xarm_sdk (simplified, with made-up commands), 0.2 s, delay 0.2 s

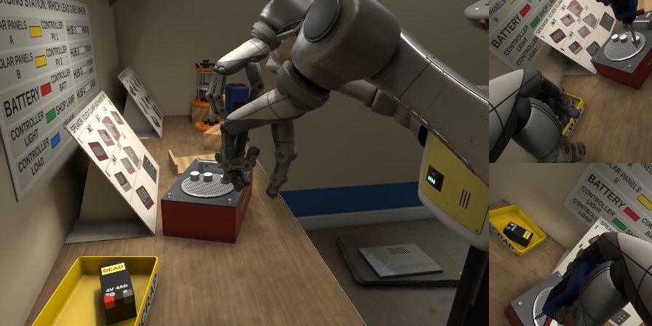R 583 -64 1109, 0 0 -100, 98 20 0, 36, tips 14 23 134, 24 75 135, 7 75 135, -11 75 131. L 564 195 1064, 0 0 -100, -82 57 0, 33, tips 15 -26 134, 26 -76 135, 7 -76 135, -11 -44 71. Base. Camera 615 645 1271, -7 -93 -36, -100 6 2
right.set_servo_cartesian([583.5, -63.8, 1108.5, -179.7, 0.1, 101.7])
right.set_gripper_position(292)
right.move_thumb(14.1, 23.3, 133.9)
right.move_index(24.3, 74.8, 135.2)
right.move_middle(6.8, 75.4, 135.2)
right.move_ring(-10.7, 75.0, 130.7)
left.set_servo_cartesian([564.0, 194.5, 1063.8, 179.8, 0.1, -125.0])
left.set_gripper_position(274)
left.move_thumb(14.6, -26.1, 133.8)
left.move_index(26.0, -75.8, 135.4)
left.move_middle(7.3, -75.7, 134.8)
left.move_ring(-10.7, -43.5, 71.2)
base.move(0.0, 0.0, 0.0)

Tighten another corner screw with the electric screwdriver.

right.set_servo_cartesian([593.2, -19.8, 1096.8, -179.8, -0.4, 100.2])
right.set_gripper_position(168)
right.move_thumb(18.1, 67.3, 116.9)
right.move_index(22.3, 49.9, 126.9)
right.move_middle(5.7, 60.7, 130.3)
right.move_ring(-10.4, 68.5, 128.9)
left.set_servo_cartesian([563.9, 195.2, 1063.5, 179.9, 0.0, -125.0])
left.set_gripper_position(276)
left.move_thumb(14.7, -25.9, 133.8)
left.move_index(26.0, -75.4, 135.4)
left.move_middle(7.3, -75.3, 134.7)
left.move_ring(-10.7, -43.4, 70.5)
